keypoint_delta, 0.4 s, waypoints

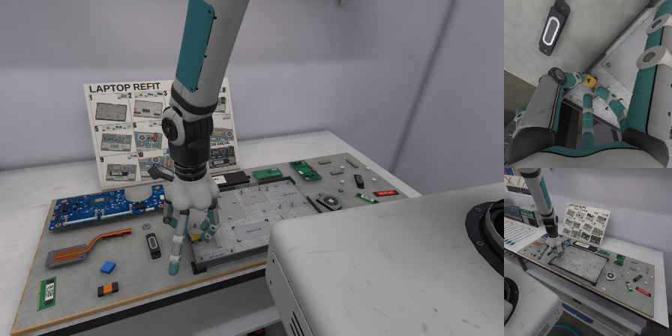R -101 447 458, 0 100 0, 99 0 16, 30, tips 0 -22 147, 111 -36 131, 13 19 147, -14 18 147, -113 -36 129. Base. Camera 501, 3 52 85, 100 -5 0

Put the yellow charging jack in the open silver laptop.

R501513499494499501504499500t500500500i502499498m500500500r500499500l500500500
